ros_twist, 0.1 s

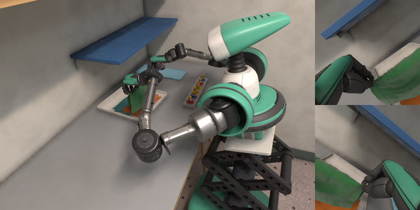R 570 -110 191, 35 10 -93, 93 5 35, 0, tips 14 40 125, 21 52 126, 4 50 126, -12 48 122, -28 49 109. L 571 98 191, 36 -12 -92, -92 8 -37, 0, tips 15 -39 125, 23 -51 126, 4 -51 126, -13 -47 121, -28 -49 109. Base. Camera -33 888 760, 41 -72 -56, -88 -47 -5

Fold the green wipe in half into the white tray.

right_twist: {linear: {x: 0.090, y: -0.032, z: -0.006}, angular: {x: -0.05, y: -0.21, z: 0.08}}
right_gripper: {position: 0.000}
right_thumb: {thumb_x: 0.000, thumb_y: 0.000, thumb_z: 0.000}
right_index: {index_x: 0.000, index_y: 0.000, index_z: 0.000}
right_middle: {middle_x: 0.000, middle_y: 0.000, middle_z: 0.000}
right_ring: {ring_x: 0.000, ring_y: 0.000, ring_z: 0.000}
right_little: {little_x: 0.000, little_y: 0.000, little_z: 0.000}
left_twist: {linear: {x: 0.087, y: -0.031, z: -0.016}, angular: {x: -0.04, y: -0.20, z: -0.01}}
left_gripper: {position: 0.000}
left_thumb: {thumb_x: 0.000, thumb_y: 0.000, thumb_z: 0.000}
left_index: {index_x: 0.000, index_y: 0.000, index_z: 0.000}
left_middle: {middle_x: 0.000, middle_y: 0.000, middle_z: 0.000}
left_ring: {ring_x: 0.000, ring_y: 0.000, ring_z: 0.000}
left_little: {little_x: 0.000, little_y: 0.000, little_z: 0.000}
cmd_vel: {linear: {x: 0.000, y: 0.000}, angular: {z: 0.00}}
